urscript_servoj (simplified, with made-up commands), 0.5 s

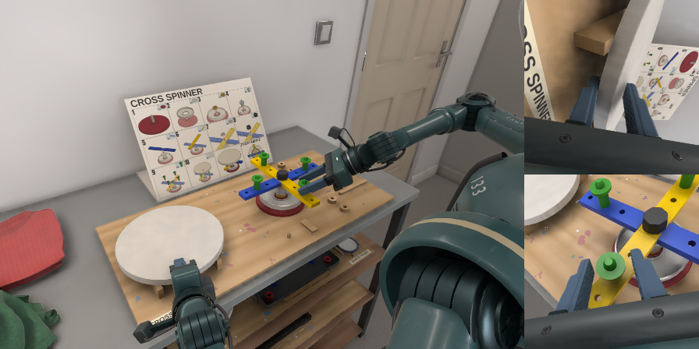R joints 90 34 -99 117 -138 44 59, 485 29 119, 55 58 -60, 73 -69 0, 44. L joints -30 52 19 120 -124 25 88, 459 384 49, 91 -21 -37, 36 -9 93, 29. Torso joints 335. Base. Camera 2 531 588, 67 -51 -54, -59 -81 3
right: servoj([1.5632, 0.5919, -1.7233, 2.0479, -2.4157, 0.7723, 1.0300])
right: rq_move(153)
left: servoj([-0.5179, 0.9083, 0.3391, 2.0910, -2.1573, 0.4338, 1.5305])
left: rq_move(187)
set_torso([0.335])
set_base([0.000, 0.000, 0.0000])

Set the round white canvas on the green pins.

right: servoj([1.6409, 0.6935, -1.7257, 2.1190, -2.3201, 0.7239, 0.9671])
right: rq_move(64)
left: servoj([-0.5742, 0.9103, 0.3104, 2.0615, -2.0601, 0.1550, 1.4095])
left: rq_move(212)
set_torso([0.337])
set_base([0.000, 0.000, 0.0002])
